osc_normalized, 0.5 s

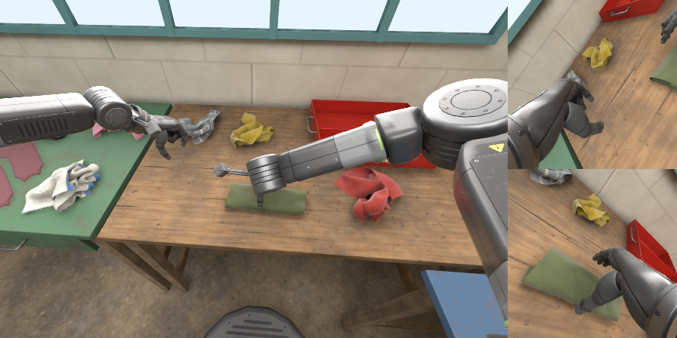R 471 8 857, 0 0 -100, 100 -8 0, 96, tips 15 -12 123, 21 106 124, 4 106 126, -13 107 122, -28 104 102. L 544 278 934, 0 0 -100, -89 45 0, 31, tips 15 -15 124, 15 -79 125, 6 -43 75, -10 -40 66, -22 -39 60. Base. Head 4 46. Camera 95 8 1374, 66 5 -75, 7 -100 0

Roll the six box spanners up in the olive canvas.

[-0.045, -0.005, -0.191, 0.000, 0.000, 0.000, -1.00, -0.002, 0.012, 0.006, 0.001, -0.019, 0.002, 0.000, -0.006, -0.003, -0.005, -0.013, 0.000, 0.003, -0.008, 0.006, 0.000, 0.000, 0.000, 0.000, 0.000, 0.000, 0.34, 0.000, 0.000, 0.000, 0.000, 0.000, 0.000, 0.000, 0.000, 0.000, 0.000, 0.000, 0.000, 0.000, 0.000, 0.000, 0.000, 0.000, 0.000, 0.000, 0.000]
